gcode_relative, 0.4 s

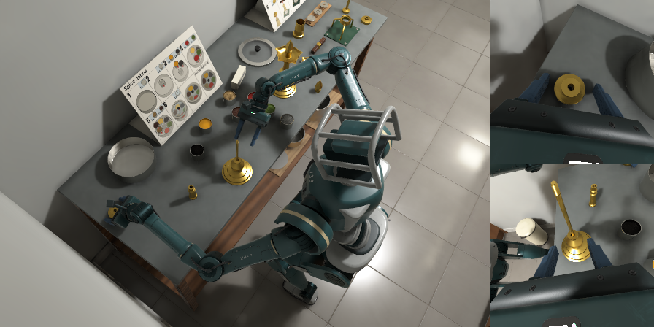R 422 18 964, -11 73 -68, 99 15 0, 56. L 680 495 816, 73 14 -67, 20 -98 1, 84. Base. Camera -21 667 2201, 27 -40 -88, -81 -59 2

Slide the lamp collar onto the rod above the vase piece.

T2 G91 G1 X-0.3 Y0.9 Z0.0 A0.0 B0.0 C0.0 S45.0
